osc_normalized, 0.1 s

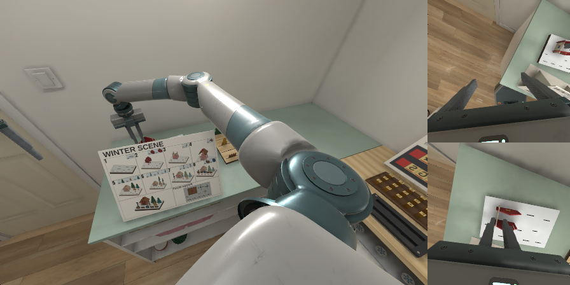R 764 -198 119, 0 0 -100, -30 -95 0, 22. L 684 161 308, 0 0 -100, 9 -100 0, 128. Base. Head -47 44. Camera 113 -60 638, 49 -53 -70, -73 -68 0

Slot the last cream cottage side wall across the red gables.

[-0.073, -0.100, 0.052, 0.000, -0.001, 0.084, 0.66, 0.001, 0.002, -0.001, 0.000, 0.000, 0.000, -1.00, 0.000, 0.000, 0.000, 0.000, 0.000]
